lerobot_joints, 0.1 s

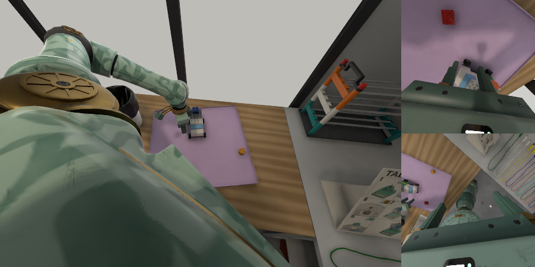R joints 128 34 -97 105 -98 116 -148, 391 -130 521, -1 0 -100, 0 -100 0, 110. L joints 62 81 -98 114 84 -67 35, 307 415 121, 1 1 -100, 41 91 1, 43. Torso joints 420. Base. Head 47 56. Camera 89 52 685, 38 41 -83, 73 -68 0
{"right_j1.pos": 127.8, "right_j2.pos": 33.9, "right_j3.pos": -97.2, "right_j4.pos": 105.1, "right_j5.pos": -98.2, "right_j6.pos": 116.3, "right_j7.pos": -148.2, "right_grip.pos": 100, "left_j1.pos": 62.3, "left_j2.pos": 80.7, "left_j3.pos": -98.2, "left_j4.pos": 113.7, "left_j5.pos": 84.2, "left_j6.pos": -67.1, "left_j7.pos": 34.8, "left_grip.pos": 39, "t1.pos": 420.2, "forward.pos": 0.0, "left.pos": 0.0, "turn_left.pos": 0.0, "pan.pos": 47.3, "tilt.pos": 56.2}

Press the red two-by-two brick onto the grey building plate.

{"right_j1.pos": 127.8, "right_j2.pos": 33.9, "right_j3.pos": -97.2, "right_j4.pos": 105.1, "right_j5.pos": -98.2, "right_j6.pos": 116.2, "right_j7.pos": -148.2, "right_grip.pos": 100, "left_j1.pos": 55.6, "left_j2.pos": 82.8, "left_j3.pos": -101.1, "left_j4.pos": 120.1, "left_j5.pos": 72.1, "left_j6.pos": -61.4, "left_j7.pos": 48.7, "left_grip.pos": 39, "t1.pos": 420.2, "forward.pos": 0.1, "left.pos": -0.1, "turn_left.pos": 0.0, "pan.pos": 47.4, "tilt.pos": 56.2}
